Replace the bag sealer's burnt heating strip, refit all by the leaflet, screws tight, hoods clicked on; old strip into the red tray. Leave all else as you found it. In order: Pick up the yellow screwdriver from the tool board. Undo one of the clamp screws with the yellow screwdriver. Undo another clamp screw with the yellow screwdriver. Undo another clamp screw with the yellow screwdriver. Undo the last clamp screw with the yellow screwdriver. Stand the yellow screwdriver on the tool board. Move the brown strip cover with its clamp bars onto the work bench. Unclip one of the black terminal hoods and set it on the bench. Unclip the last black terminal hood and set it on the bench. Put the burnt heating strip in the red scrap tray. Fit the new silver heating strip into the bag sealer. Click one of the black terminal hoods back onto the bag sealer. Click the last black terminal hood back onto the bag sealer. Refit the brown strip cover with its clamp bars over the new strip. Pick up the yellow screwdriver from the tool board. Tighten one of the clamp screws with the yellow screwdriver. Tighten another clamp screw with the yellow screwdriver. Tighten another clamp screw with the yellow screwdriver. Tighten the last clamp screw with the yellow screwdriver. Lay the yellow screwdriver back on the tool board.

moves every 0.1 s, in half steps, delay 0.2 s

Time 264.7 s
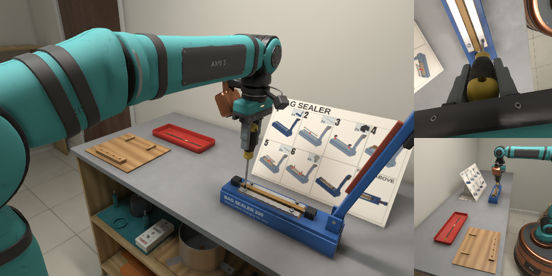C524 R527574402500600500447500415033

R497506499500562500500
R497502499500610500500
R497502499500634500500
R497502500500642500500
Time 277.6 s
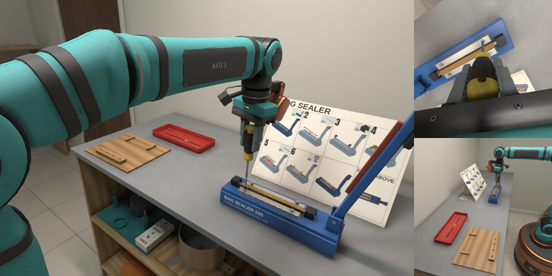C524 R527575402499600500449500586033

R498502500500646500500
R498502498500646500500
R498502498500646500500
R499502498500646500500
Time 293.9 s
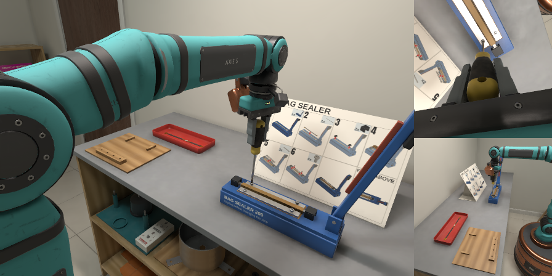C524 R533574410500600499411499454033

R498502500500646500500
R498502498500646500500
R497502499500646500500
R497502499502646499500
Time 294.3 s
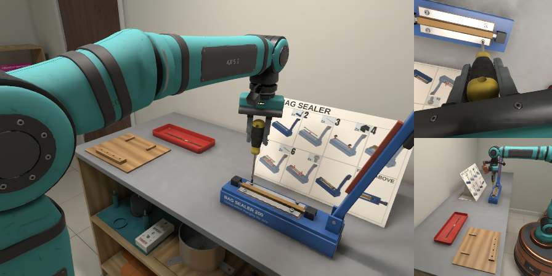C524 R533574410499600499405500532033

R499502499500648500500
R498502499500648500500
R498502499500648500500
R498502500500646500500
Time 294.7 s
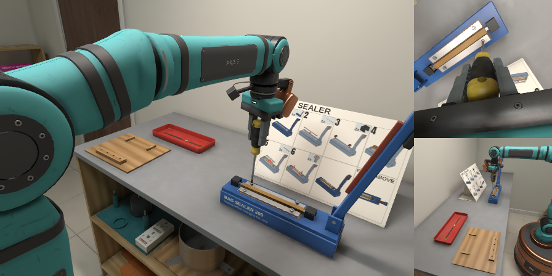C524 R533574410499600500467500594033

R498502500500646500500
R500502498500646500500
R499502498500646500500
R499502498500646500500
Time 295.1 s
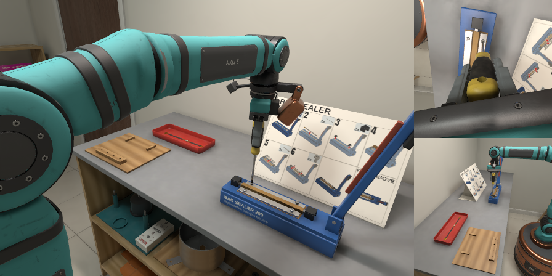C524 R533574410499600500546500589033

R499502499500646500500
R498502499500646500500
R498502499500646500500
R498502498500644500500
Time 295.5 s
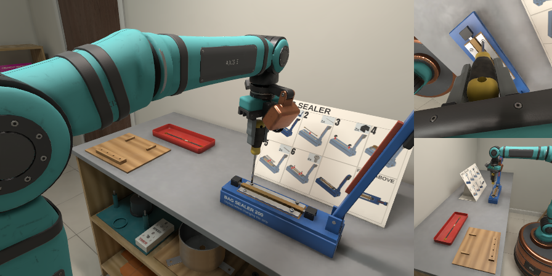C524 R533574410500600500596500529033

R498496498500610500500
R498490498
R499488498500492500500
R499488498500430500500
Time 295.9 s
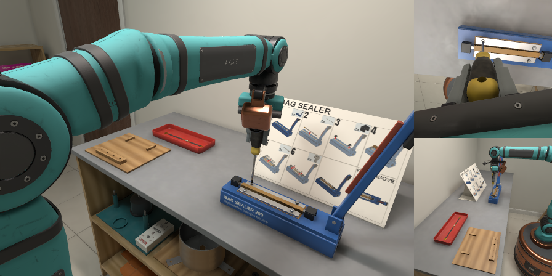C524 R533574410500600500591500459033

R499494498500384500500
R497498499500366500500
R498500498502358500500
R498500498502358500500
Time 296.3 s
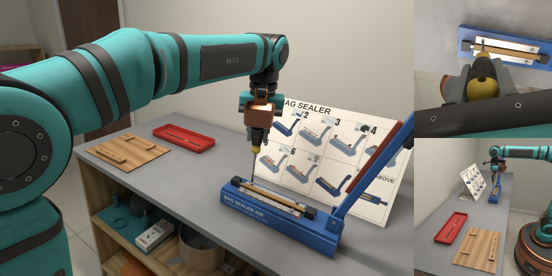C524 R533573410500600500600500494033

R498498500500356498500
R498498499501356498500
R497498500501356498500
R499498499500356500500
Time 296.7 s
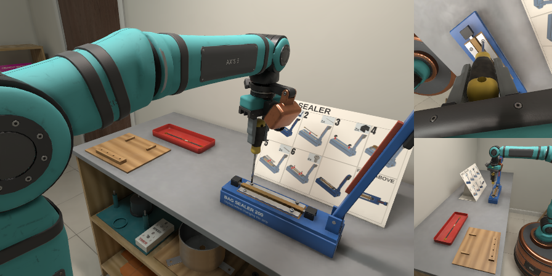C524 R533574410500600500574500567033

R497496499500356500500
R497496499500356500500
R498496498500356500500
R498498498502358500500
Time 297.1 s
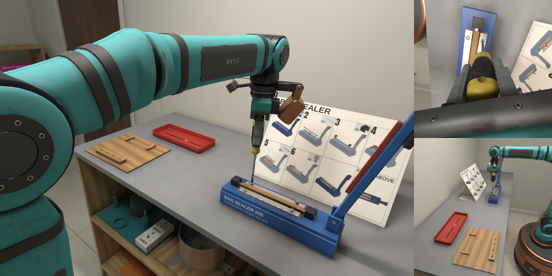C524 R533574410499600500513500599033

R497498497502358501500
R496498498502356501500
R497496498500356500500
R499496498500356500500
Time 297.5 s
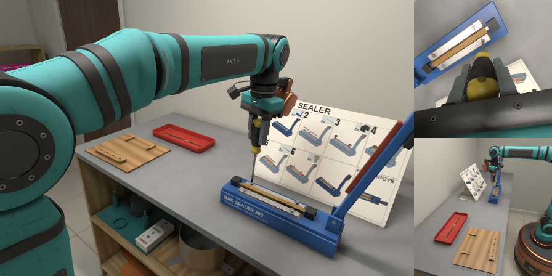C524 R533574410499600500430500571033

R499496498500356500500
R498498499500356500500
R498498498500356500500
R498498498500356500500
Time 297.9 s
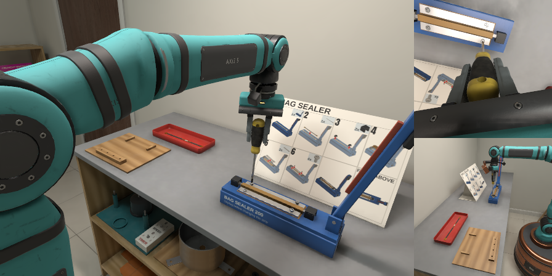C524 R533574410499600499400500509033

R499496497500356500500
R498496499500356500500
R498500499500384500500
R499504498500428500500
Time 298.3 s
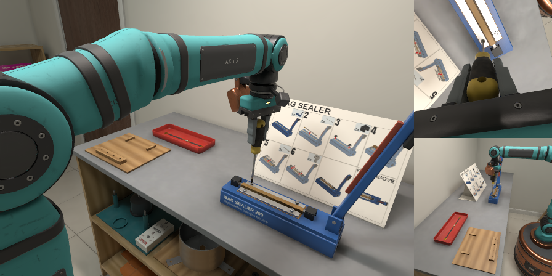C524 R533574410500600499432500427033

R497506499500496500500
R497504499500562500500
R497502499500608500500
R497502499500634500500
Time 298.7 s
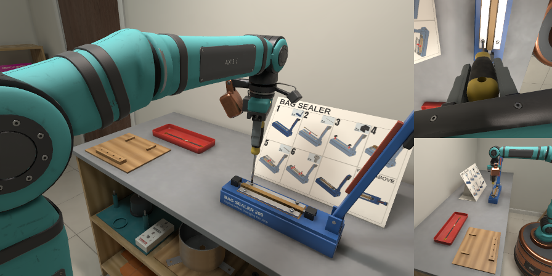C524 R533574409500600499461500408033

R497502500500642500500
R499502499500646500500
R498502499500646500500
R498502499500646500500
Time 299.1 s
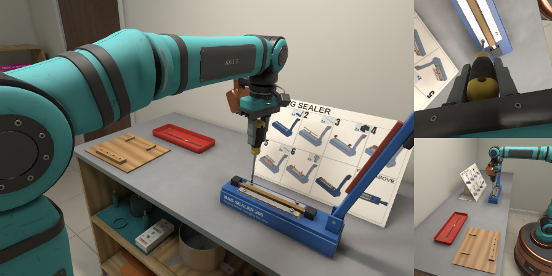C524 R533574410500600499415499447033

R498502500500646500500
R498502500500646500500
R498502499500646500500
R497502499502646499500
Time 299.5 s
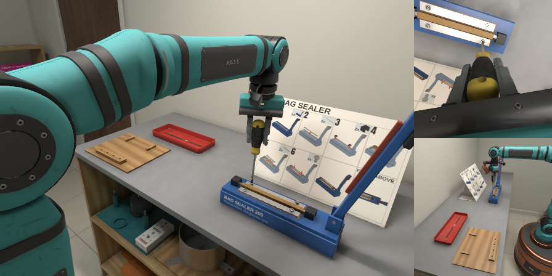C524 R533574410499600499406500534033

R499502498502646499500
R498502499500646500500
R500502500500646500500
R498502499500646500500
